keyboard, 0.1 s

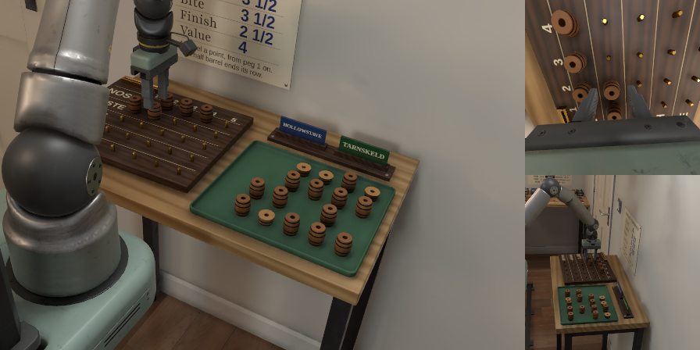R -182 592 1063, 0 100 0, -40 0 -91, 46. Base. Camera 1526, 6 59 81, 100 -9 0

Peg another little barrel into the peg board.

> d13 r3 s12
